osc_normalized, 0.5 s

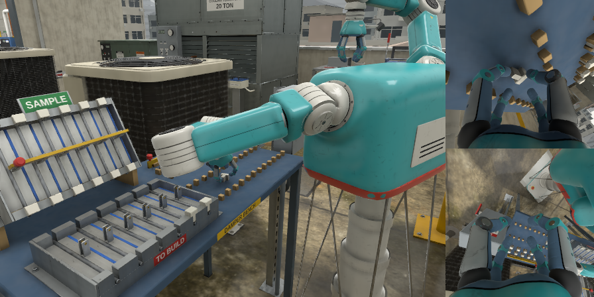R 270 -197 397, 1 0 -100, 0 100 0, 40, tips 0 -27 123, 26 0 123, 0 26 123, -26 0 123. L 387 280 37, 32 -38 -87, 83 56 6, 36, tips 0 23 123, 28 0 124, 0 -26 121, -28 0 123. Base. Camera -448 859 488, 77 -54 -34, -57 -82 -1

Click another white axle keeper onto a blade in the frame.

[0.000, 0.000, 0.000, 0.000, 0.000, 0.000, 0.36, 0.000, 0.000, 0.000, 0.000, 0.000, 0.000, 0.000, 0.000, 0.000, 0.000, 0.000, 0.000, 0.027, -0.050, 0.113, 0.402, 0.314, -0.047, 0.44, 0.000, 0.000, 0.000, 0.003, 0.000, -0.006, 0.000, 0.000, 0.000, 0.000, 0.000, 0.000, 0.000, 0.000, 0.000]
